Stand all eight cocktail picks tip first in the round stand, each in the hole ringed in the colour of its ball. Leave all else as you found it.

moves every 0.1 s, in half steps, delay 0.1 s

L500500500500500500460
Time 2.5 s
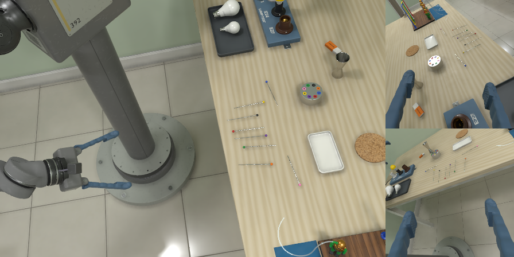C559 R426729365573555540522536410124e299701364 L543727501500558418414542530124e475709599

L499504489502506489460
L497508470504516469460
L495512449506528449460
L494516435510536436460
L494518427512542427460
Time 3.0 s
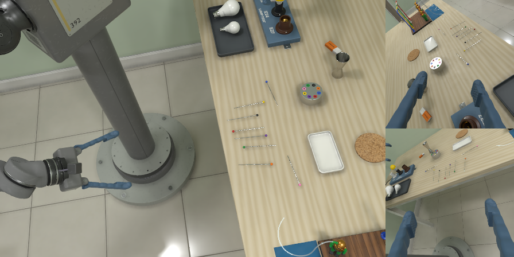C559 R426729365573555540522536410124e299701364 L542728497502559419425554538076e476710598

L495520420515544421460
L494522414516550417460e529520465
L493524410517552413474
L491524406520558410500
L491524403522560407500
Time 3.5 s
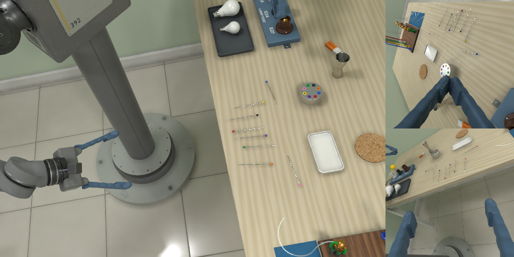C559 R426729365573556540522536410124e299701364 L541732481510564424477576561000e482713593

L491524397527564405500e548522435
L492528396531566404500e549532423
L491528391535570402500e548544408
L492530390538572402500e545550397
L489530387541576402500e541552386
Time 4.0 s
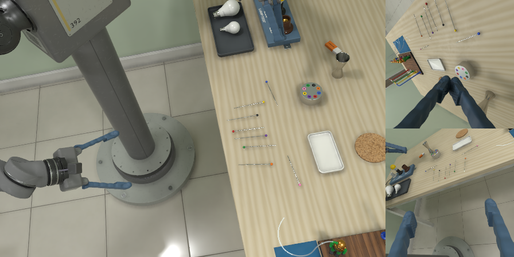C559 R426729365573556540522536410124e299701364 L540738462520569430549554568000e490718580

L490530386544576404500e538548378
L490532386548578406500e535542375
L492532384552580407500e531534371
L490534383554582408500
L489534384557582411500
